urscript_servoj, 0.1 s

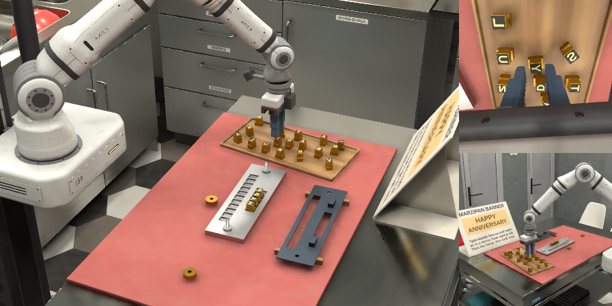R joints -40 46 90 -1 43 44, 517 386 939, 1 -1 -100, 4 100 -1, 23. Torso joints 587. Base. Camera 1153 -1273 1982, -36 77 -53, 91 41 -2
servoj([-0.7048, 0.8100, 1.5738, -0.0136, 0.7575, 0.7596])
rq_move(201)
set_torso([0.587])
set_base([0.000, 0.000, 0.0000])

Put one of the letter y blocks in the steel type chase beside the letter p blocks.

servoj([-0.7052, 0.8133, 1.5733, -0.0117, 0.7546, 0.7506])
